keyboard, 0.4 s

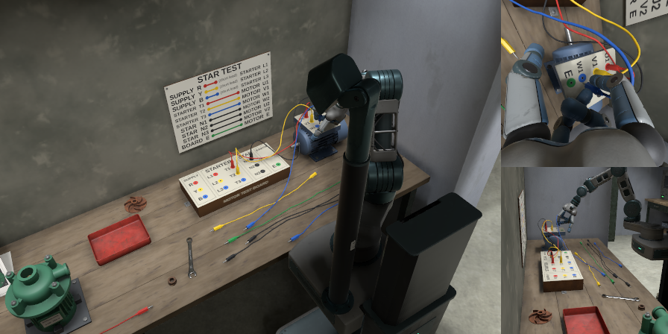R 230 1055 1434, -31 83 46, 49 -27 83, 54, tips 0 -96 156, 26 0 161, 0 -23 98, 6 0 141. Base. Camera 2006, -4 67 74, 100 7 0

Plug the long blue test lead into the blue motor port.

> a5 f11 w5 l1
